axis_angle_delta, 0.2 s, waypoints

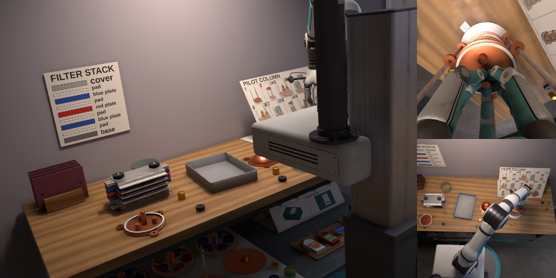R 523 -373 154, 0 0 -100, -8 -100 0, 7, tips 0 -12 146, 10 -3 146, 6 9 146, -7 9 145, -12 -4 146. Base. Camera -559 731 515, 84 -47 -28, -51 -85 -12

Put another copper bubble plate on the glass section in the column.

position: 0.0 0.0 -1.5; rotation: -0.64 -0.75 0.17 0.2; gripper: 3.0; thumb: 0.0 2.7 -2.1; index: -3.7 1.1 -3.4; middle: -2.2 -3.2 -3.4; ring: 2.0 -3.1 -3.3; little: 3.9 1.0 -3.4
base: 0.0 0.0 0.0
